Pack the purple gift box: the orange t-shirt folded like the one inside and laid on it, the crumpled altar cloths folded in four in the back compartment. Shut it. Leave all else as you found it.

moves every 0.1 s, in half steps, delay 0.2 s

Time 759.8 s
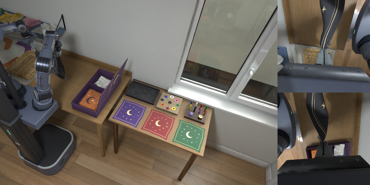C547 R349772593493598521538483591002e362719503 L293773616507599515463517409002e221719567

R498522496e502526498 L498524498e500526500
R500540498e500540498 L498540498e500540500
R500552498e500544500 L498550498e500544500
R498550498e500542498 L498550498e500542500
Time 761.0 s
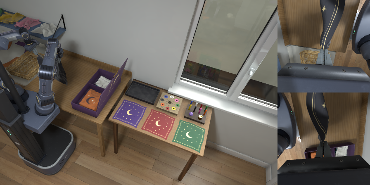C547 R349788593493598521538483591002e362735503 L293789616507599515463517409002e221735567

R500506498e500512500 L498506498e500512500
R500506498e500512500 L498508498e500512500
R500508498e500510498 L500508498e500510500
R498508498e500510498 L500508498e500510500
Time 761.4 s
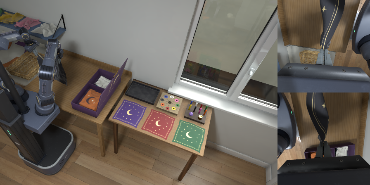C547 R349790593493598521538483591002e362737503 L293791616507599515463517409002e221737567

R498508498e500510498 L500508498e500510500
R498508498e500510498 L498508498e500508500
R498508498e500508498 L498508498e500508500
R500508498e500508498 L498508498e500508500
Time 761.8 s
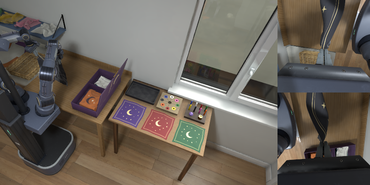C547 R349791593493598521538483591002e362739503 L293793616507599515463517409002e221739567

R500506498e500508500 L500506498e500508500
R500504498 L500504498
R498502498
L498502498
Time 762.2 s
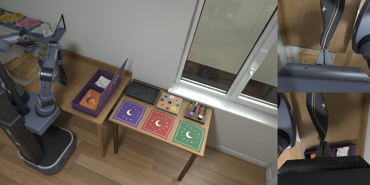C547 R349793593493598521538483591002e362740503 L293794616507599515463517409002e221740567

hold
hold
hold
hold
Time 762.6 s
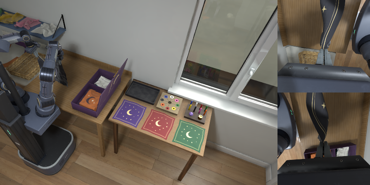C547 R349793593493598521538483591002e362740503 L293795616507599515463517409002e221740567

R500500498
R502504496 L498502498
R502506496 L496506498
R502506496502498498500 L494508500
R504508496 L492506499502502500500
R504508494 L494508500
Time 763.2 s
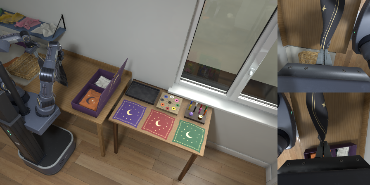C547 R349795592494598521537483591002e362741503 L292796616507599515463517409002e221740567

R504508494 L494508498
R504510494 L494508498
R506510494 L494508498
R506508496 L494508500
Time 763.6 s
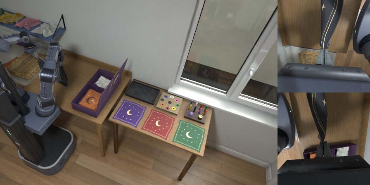C547 R350797592494598521537482591002e363741502 L291798616507598516462518409002e220740566

R504508496 L494508500
R504508496 L494508500
R504508494 L494508500
R504506494 L494506500
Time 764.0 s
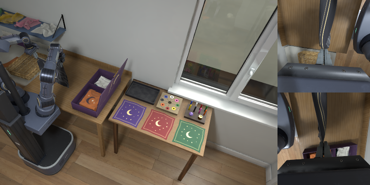C547 R351799591494598521537482591002e363741501 L290800616507598516462518409002e219740566

R502506496 L494504500
R498498498 L500498498
L500496498
hold
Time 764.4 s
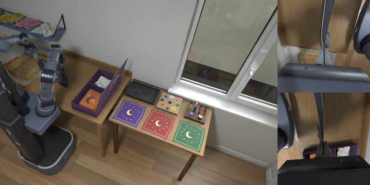C547 R352800591494598521537482591002e363741501 L289800616507598516462517409002e219741565

hold
hold
hold
hold
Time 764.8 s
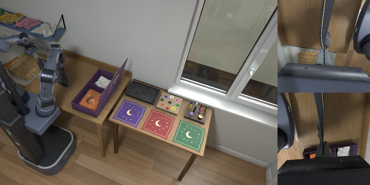C547 R352800591494598521537482591002e363741501 L290800616507598516462517409002e219740566

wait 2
R500508500 L498508498
R500518500 L498518498
R500524500 L500524500
R500526500 L500526502500500502500
R500528504 L502528504
R502530506 L504530504
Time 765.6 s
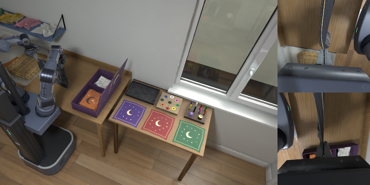C547 R352803591494598521537482591002e363741501 L290804617507598516462517409002e220740566

R502528506 L504530506
R501528508 L504528506502498500500
R503528512 L505528510
R505528514 L507526514
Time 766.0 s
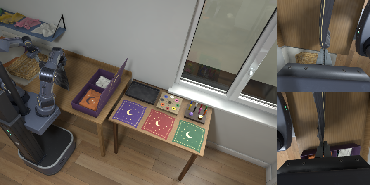C547 R352810593494598521537483591002e361740504 L290810618506599516463517409002e222740568

R507526520 L509526521
R510524525 L510526525
R512524529 L512526531
R514526533 L512524533
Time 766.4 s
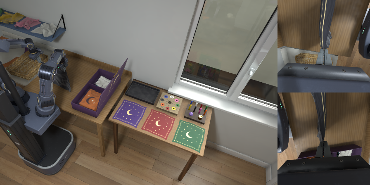C547 R354816597494598521537483591002e359739510 L292816622506598516463517409002e225740572

R514524535502500500500 L512524535
R514524535 L512524535
R514524533 L514524533
R514526531 L514524531
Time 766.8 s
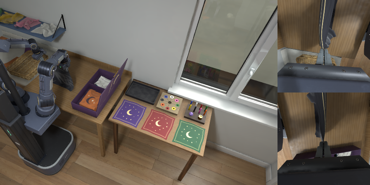C547 R357821604494597521537482591002e355738519 L295822629506598516463517409002e231741578

R512524531 L512526531
R510524529 L510524531
R510524529 L510524529
R512524529 L512524529
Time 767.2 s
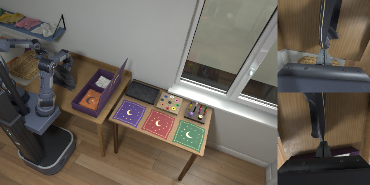C547 R360827611494597522537482591002e354739528 L298828636506598516463517409002e236742584

R512522529 L512522527
R512522527e491510542 L510522527
R510520527 L510520527
R510520525 L510520527
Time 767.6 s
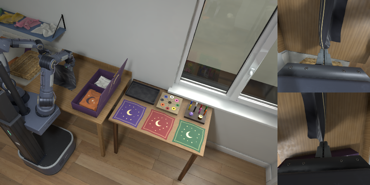C547 R362832618494597521537482591002e353741537 L301833643506598516463517409002e240745590

R508518525 L510518525
R509516523 L509518523
R509514521 L507516520
R509514519 L507514518
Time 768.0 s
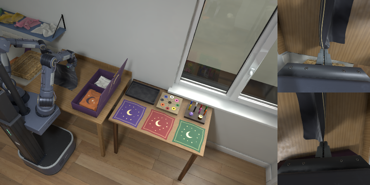C547 R364837623494597521537482591002e352743544 L303837648506598516463517409002e244747594

R507512516 L507510516
R505510512 L505510512
R502506506 L504506506
hold
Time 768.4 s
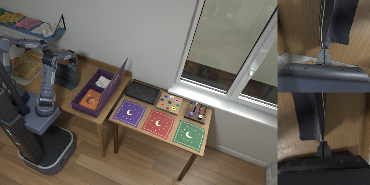C547 R366840628494597522537482591002e353745548 L305840653506598516463517409002e247749598

R500498498
hold
hold
hold
hold
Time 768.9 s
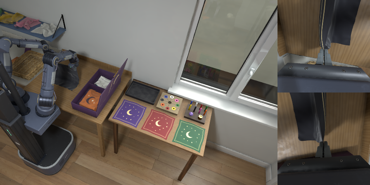C547 R366840628494597522537482591002e353746549 L305841653506598517463518409002e247749598

R500498500
hold
R500498498
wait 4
R504504504 L502502506498500500500
R505510510 L505508512
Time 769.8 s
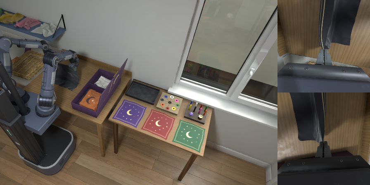C547 R367840628494597522537482591002e353746549 L305841653506598517463518409002e247749598

R507514514 L507512514498502502500
R507512514 L507512514498502502500
R507514512 L507514514498500500500
R507516510 L507514512498500500500
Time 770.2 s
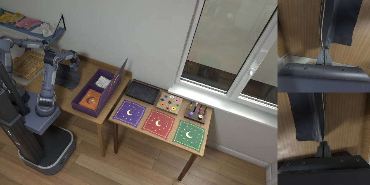C547 R368843631494597522537482591002e354748552 L306843656505599515462515409002e249752601

R507518510 L507516510496500502500
R505518508500500500500 L505516510
R506518506 L503520508496500502500
R504518504 L504518504
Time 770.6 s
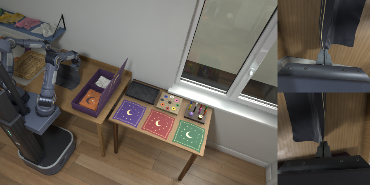C547 R370847634494597521537482591002e355750556 L308847659505599512463513408002e252755605

R500520500 L502520500496500502500
R498522496502500498500 L498520498494500502500
R497524490506500498500 L495522492492500501500
R493524484508500497500 L493522484494502502500
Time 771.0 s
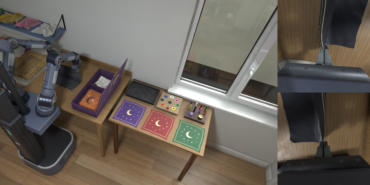C547 R370851634494597522537482591002e355751558 L308851660503600509463509408002e254758608

R492522475508500497500 L492524475492502503500
R488522471508500497500 L488526469492500503500
R486524467508500497500 L486526467492500503500
R486524465508498497500 L486524465492500503500
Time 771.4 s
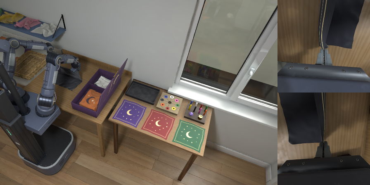C547 R368857630496596527537476590002e355750555 L307857656502600503462503408002e254759609

R486522465508498497500 L486522465490500503500
R488522467508500497500 L486522467492500503500
R488522469510500497500 L486522469490500505500
R488522469512500495500 L488522469490500505500
